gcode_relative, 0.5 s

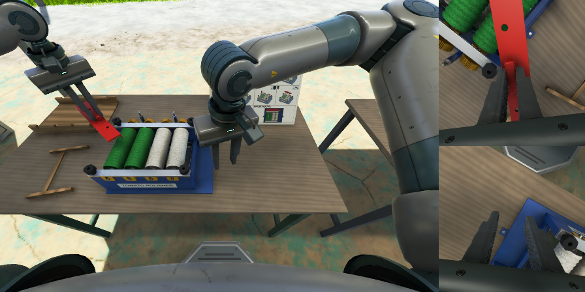R 374 -12 183, 0 0 -100, -34 94 0, 40. L 544 417 207, 0 0 -100, -76 65 0, 13. Base. Head 0 52. Camera 130 3 571, 61 0 -79, 0 -100 0

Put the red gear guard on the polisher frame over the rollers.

T1 G91 G1 X0.2 Y-0.4 Z0.0
T2 G91 G1 X56.3 Y-110.7 Z27.3 A0.0 B-0.1 C27.5 S0.0
